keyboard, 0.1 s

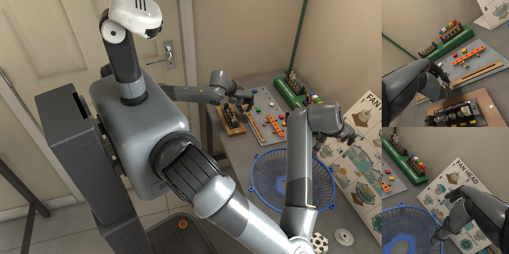R 390 704 575, 0 100 0, 86 0 51, 96, tips 17 -13 122, 29 106 123, 6 107 125, -18 107 121. L 178 838 901, 6 100 1, -91 5 -41, 0, tips 16 -35 123, 25 -59 124, 6 -44 68, -13 -41 61. Base. Camera 897, -5 72 69, 100 7 0

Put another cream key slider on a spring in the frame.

L> a14 r2 s5 q2
